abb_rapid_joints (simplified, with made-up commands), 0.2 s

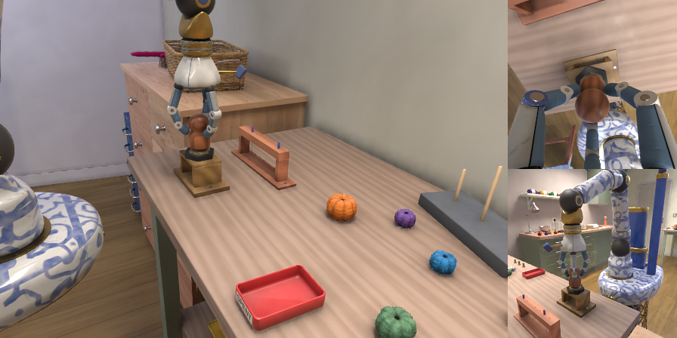R joints -15 8 -16 107 3 65 135, 450 4 130, -1 0 -100, -73 -68 0, 40, tips 0 -28 146, 24 14 147, -24 14 147. Torso joints 458. Base. Camera 135 -683 391, 50 75 -43, 84 -54 3
MoveAbsJ [-15.5,8.3,-16.5,107.3,2.8,65.1,135.2], v10, fine, tool0;
g_MoveTo 39.9;
Set_thumb [0.0,-28.0,146.3];
Set_index [24.5,14.1,146.7];
Set_middle [-23.9,13.8,146.6];
Set_torso [458.0];
Set_base [0.0,0.0,0.0];

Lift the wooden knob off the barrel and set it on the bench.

MoveAbsJ [-15.4,8.3,-16.4,107.2,2.8,65.1,134.9], v10, fine, tool0;
g_MoveTo 31.8;
Set_thumb [0.0,-24.8,146.3];
Set_index [19.6,11.6,146.7];
Set_middle [-19.9,11.2,146.6];
Set_base [-0.1,0.1,0.0];
